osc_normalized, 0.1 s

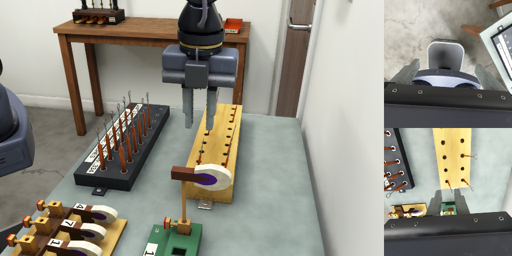R 342 -576 148, 0 1 -100, 65 -76 -1, 24. L 378 -5 286, 0 0 -100, 0 -100 0, 110. Camera 23 -953 417, 54 68 -50, 78 -63 0

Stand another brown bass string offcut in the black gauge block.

[-0.001, -0.007, -0.104, 0.000, 0.000, 0.000, 0.57, 0.000, 0.000, 0.000, 0.000, 0.000, 0.000, -1.00]
